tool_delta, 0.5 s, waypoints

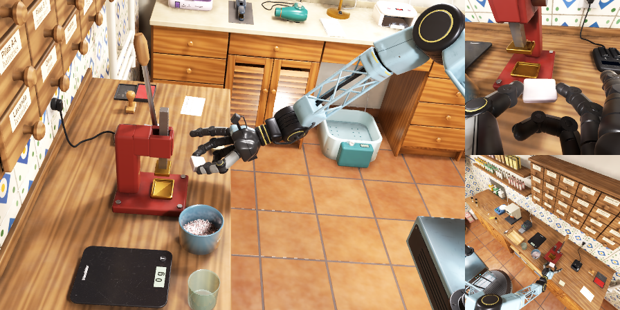R 0 887 1134, -89 43 -17, -16 6 99, 54, tips 0 -44 175, 30 103 172, 0 33 181, -30 -25 119. Camera 980, 6 60 80, 99 -10 0

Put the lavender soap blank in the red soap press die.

R487434507475482501485t500511498i500500500m500485497r500500500
